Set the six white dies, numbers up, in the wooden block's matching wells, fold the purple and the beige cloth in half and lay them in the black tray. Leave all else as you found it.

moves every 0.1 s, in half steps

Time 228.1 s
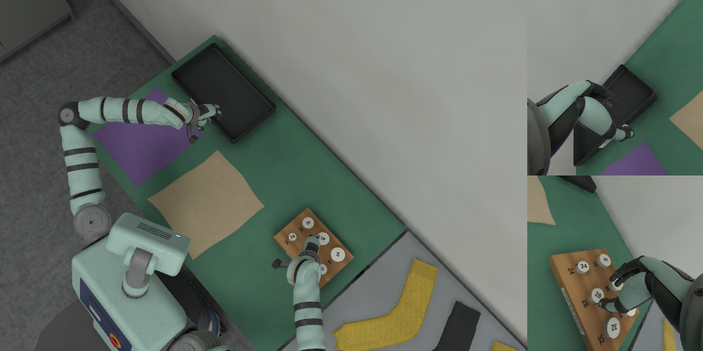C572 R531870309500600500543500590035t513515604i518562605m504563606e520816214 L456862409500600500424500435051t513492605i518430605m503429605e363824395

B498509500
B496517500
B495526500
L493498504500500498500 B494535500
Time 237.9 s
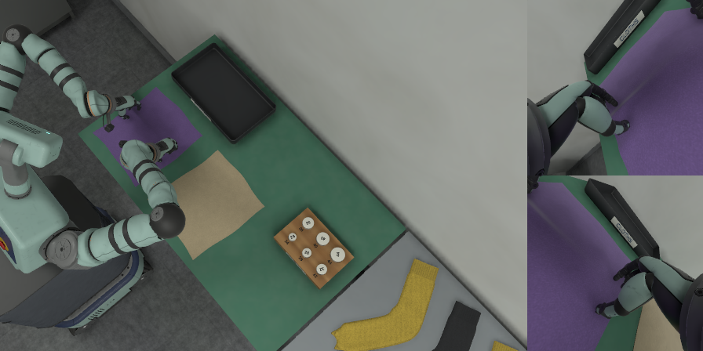C572 R420888393500600500575500567035t513506604i512570605m505537562e435813317 L387888430500600500425500434016t513477603i513434605m505463560e313827462

Rt501515499i502486499m500500497 Lt500490497i501515497
Rt501517498i502483498 Lt500491498i501515497m500500497
Rt501516498i502484498m500500497 Lt499508503i499499501m500500505
Rt501514498i501486497m500500497 Lt499506503i499499502
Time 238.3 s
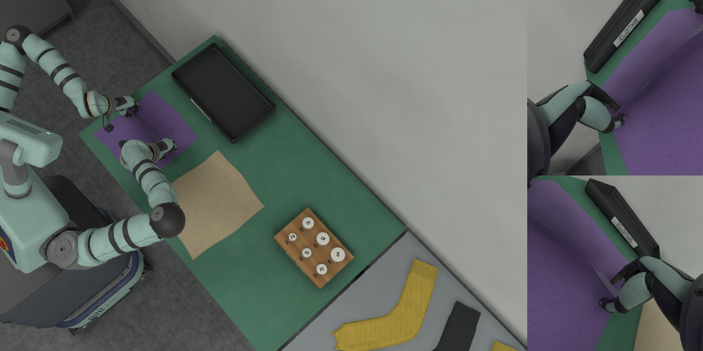C572 R420888393500600500575500567016t513518603i514557604m505537559e435813317 L387888430500600500425500434001t513468602i513447604m505463557e313828462

R500502498t501513498i501490498 Lt499504503i499499502
Rt500511498i500492498m500500497 Lt500499501i500501501
R500498500t500510498i500494499 L500498500t500497501i500503501
Rt500509498i500495499m500500498 Lt500495500i500504500
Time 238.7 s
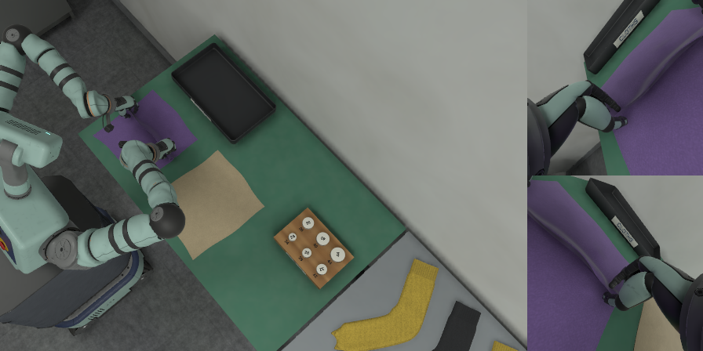C572 R420888393500600500574500567001t513529602i514547602m505537556e435813317 L387888429500600499425500434005t513472605i513447605m505463563e313827462

Ri500495499m500500498 Lt500495500i500505500
Rt501506499i501495499m500500498 Lt500494500i501506500
Ri501494499 Lt500495500i501506500
Rt501507498i501494498m500501498 Lt500495500i501508499
